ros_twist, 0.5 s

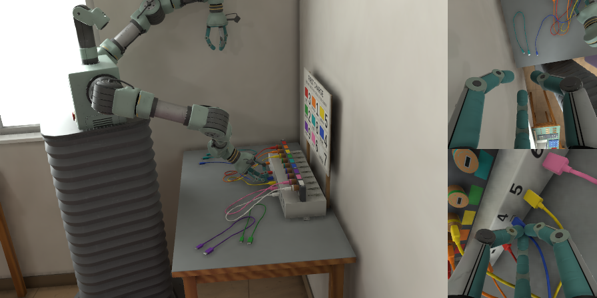R 622 -197 38, 72 -25 -64, -61 21 -77, 3, tips 0 -6 144, 9 7 146, -9 7 145. L 599 178 528, 0 0 -100, 0 -100 0, 30, tips 0 23 147, 20 -11 147, -20 -11 147. Camera -118 -1737 902, 32 86 -39, 93 -37 -7

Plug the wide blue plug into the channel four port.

right_twist: {linear: {x: 0.009, y: -0.004, z: 0.001}, angular: {x: 0.00, y: 0.00, z: 0.00}}
right_gripper: {position: 0.000}
right_thumb: {thumb_x: 0.000, thumb_y: 0.000, thumb_z: 0.000}
right_index: {index_x: 0.000, index_y: 0.000, index_z: 0.000}
right_middle: {middle_x: 0.000, middle_y: 0.000, middle_z: 0.000}
left_twist: {linear: {x: -0.001, y: 0.001, z: 0.000}, angular: {x: 0.00, y: 0.00, z: 0.00}}
left_gripper: {position: 0.031}
left_thumb: {thumb_x: 0.000, thumb_y: 0.000, thumb_z: 0.000}
left_index: {index_x: 0.000, index_y: 0.000, index_z: 0.000}
left_middle: {middle_x: 0.000, middle_y: 0.000, middle_z: 0.000}
